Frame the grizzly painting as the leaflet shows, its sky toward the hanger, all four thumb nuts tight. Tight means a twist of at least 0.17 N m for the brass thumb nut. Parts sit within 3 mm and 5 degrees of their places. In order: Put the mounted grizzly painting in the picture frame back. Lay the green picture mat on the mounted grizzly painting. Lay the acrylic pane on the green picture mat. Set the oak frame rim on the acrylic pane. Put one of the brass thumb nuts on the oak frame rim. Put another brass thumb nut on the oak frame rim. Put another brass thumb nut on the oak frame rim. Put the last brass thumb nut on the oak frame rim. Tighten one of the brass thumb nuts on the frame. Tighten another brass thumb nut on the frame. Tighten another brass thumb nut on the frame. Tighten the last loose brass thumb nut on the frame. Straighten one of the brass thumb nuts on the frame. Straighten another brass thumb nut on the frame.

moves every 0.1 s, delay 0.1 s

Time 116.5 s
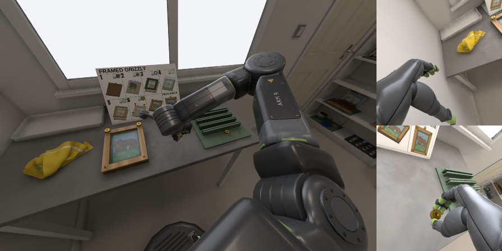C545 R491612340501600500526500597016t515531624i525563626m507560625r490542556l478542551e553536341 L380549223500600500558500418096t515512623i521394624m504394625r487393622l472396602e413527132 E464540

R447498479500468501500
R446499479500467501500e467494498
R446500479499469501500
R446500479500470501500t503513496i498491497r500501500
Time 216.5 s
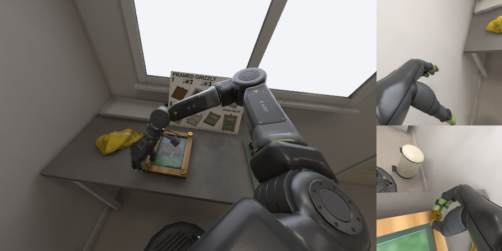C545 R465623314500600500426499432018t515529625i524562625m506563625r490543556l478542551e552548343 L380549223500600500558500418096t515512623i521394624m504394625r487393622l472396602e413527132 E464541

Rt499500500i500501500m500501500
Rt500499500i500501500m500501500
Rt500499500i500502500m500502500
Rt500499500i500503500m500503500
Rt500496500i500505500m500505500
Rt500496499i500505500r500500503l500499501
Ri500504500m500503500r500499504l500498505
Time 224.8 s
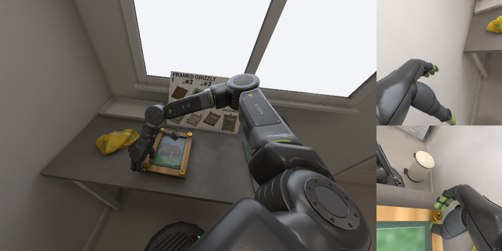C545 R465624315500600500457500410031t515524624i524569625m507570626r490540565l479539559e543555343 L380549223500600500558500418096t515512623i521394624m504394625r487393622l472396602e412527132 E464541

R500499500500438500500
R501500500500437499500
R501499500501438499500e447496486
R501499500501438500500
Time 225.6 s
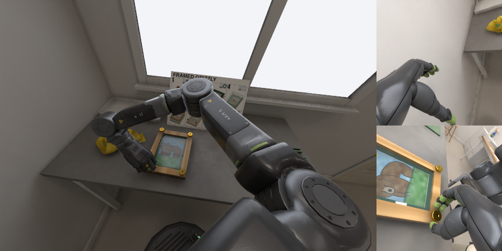C545 R465624314500600499596500472031t515524624i524569625m507570626r490540566l478539560e509553335 L380549223500600500558500419096t515512623i521394624m504394625r487393622l472396602e413527132 E464541

R501499501501438500500
R501499500501438500500e492476493
R501499500501438500500
R501499501501438500500
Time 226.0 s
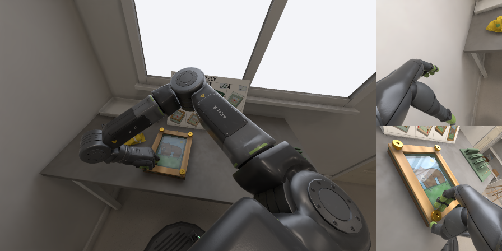C545 R465624315500600500583500556031t515524624i524569625m507570626r490540566l478539560e506543332 L380549223500600500558500418096t515512623i521394624m504394625r487393622l472396602e413527132 E464541

R501500501500438500500e517486507
R501499500500438500500
R501499500500439500500
R500499500500438501500
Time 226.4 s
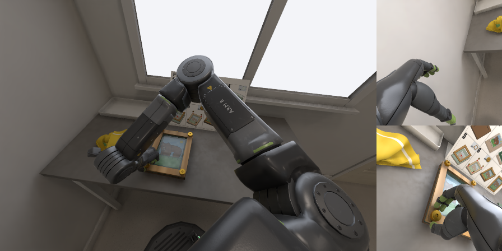C545 R465624315500600500510500599031t515524624i524569625m507570626r490540566l478539560e515537335 L380549223500600500558500418096t515512623i521394624m504394625r487393622l472396602e413527132 E464541

R500499501500438501500
R501499501500440500500e552485511
R501499501500451500500e548495510
R501499501500466501500t500501500i500498500m500498500e542507509
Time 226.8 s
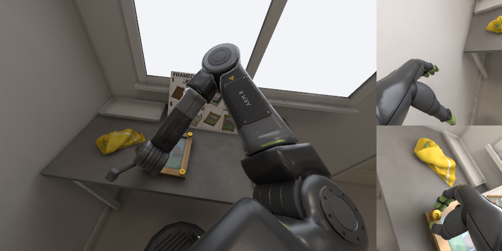C545 R465624315501600500432500573031t515524624i524569625m507570626r490540566l478539560e534532340 L380549223500600500558500418096t515512623i521394624m504394625r487393622l472396602e413527132 E464541

R501500501499482501500t500504500i500495500m500494500e528511507
hold
Rt500504500i500495500m500494500
Rt500503501i500495500m500494500
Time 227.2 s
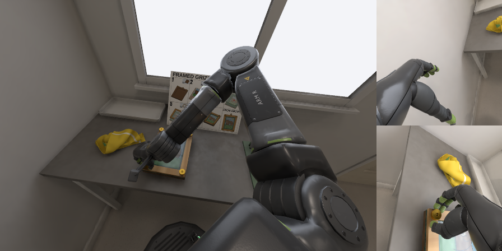C545 R465624314500600500417500555023t515527624i524565625m507565626r490540566l478539560e540534341 L380549223500600500558500418096t515512623i521394624m504394625r487393622l472396602e413527132 E464541

Rt500503501i500499500m500499500
R501500500500502500500t500499500i499499500m500498499
R501500500500518500500t500505498i499496499m499496498
R500500501500540500500t501510497i499493498m499493497r500500497l501501498
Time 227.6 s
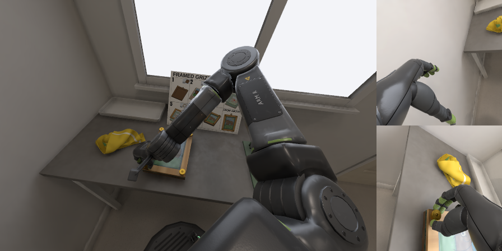C545 R465623315500600500419500558020t515528625i524564626m507563626r490540566l478539560e538535341 L380549223500600500558500418096t515512623i521394624m504394625r487393622l472396602e413527132 E464541

R500500500500555500500t501514496i499492498m499491497
R501500500500560500500i499493498r500500497l501501497e445515489
R501500500500560500500t502514496i499493498r500500497
R501499501500559499500l500500498
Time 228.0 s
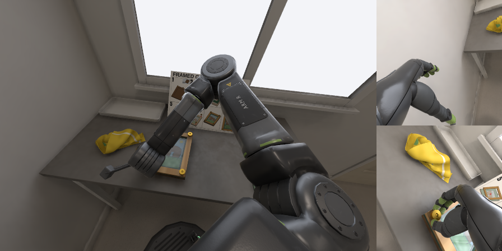C545 R465624314499600500479500598017t514530624i524562625m506561626r491540563l479540557e520542338 L380549223500600500558500418096t515512623i521394624m504394625r487393622l472396602e413527132 E464541

R501500501500560499500r499500497l500500498e462509485
R500500501500560499500
R500499501500559499500r500501497l500501498e477506489
R501499501500559500500e485504492
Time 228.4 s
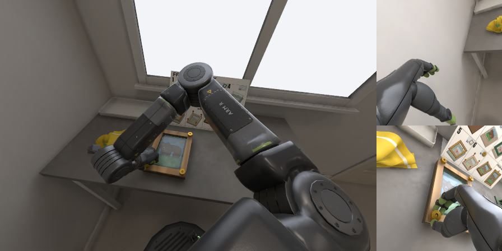C545 R465624315500600500557500582017t515529624i524561625m506560625r490540559l479540555e508546334 L380549223500600500558500418096t515512623i521394624m504394625r487393622l472396602e413527132 E464541

R501499501500560500500r500501498l500501498
R501499501500560500500
R501499502500560500500e505513504
R501499502500559500500t502515496r500501499l500501498
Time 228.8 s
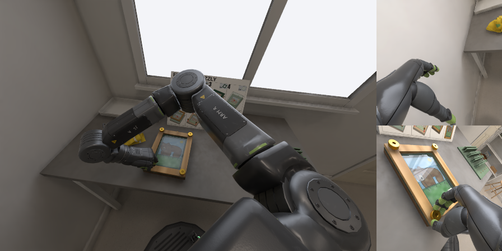C545 R465624314500600500599500513017t515529624i524561625m506560625r490541557l478541552e507550333 L380549223500600500558500419096t515512623i521394624m504394625r487393622l472396602e413527132 E464541

R501499502500560500500
R501500502499560500500
R502499502499560501500r499501499
R502499502500560501500
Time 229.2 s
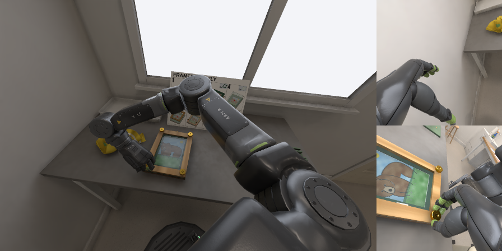C545 R465624314500600500577500436017t514529624i524561625m506560626r490542556l478542551e516554338 L380549223500600500558500418096t515512623i521394624m504394625r487393622l472396602e413527132 E464541

R502499502500559500500
R502499501500560500500
R502499501500560501500
R502499501500559501500t505514496
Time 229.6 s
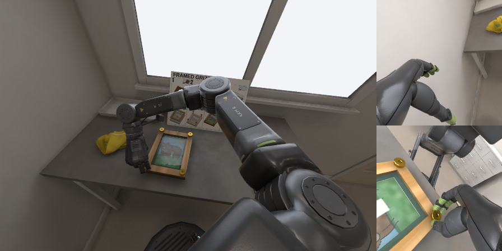C545 R464624314501600500506500400017t513529624i524561625m506561626r489543556l478542551e535555343 L380549223500600500558500418096t515512623i521394624m504394625r487393622l472396602e413527132 E464541

R502499501500559501500
R502499501500557501500
R502499501499541501500
R502499500499520501500
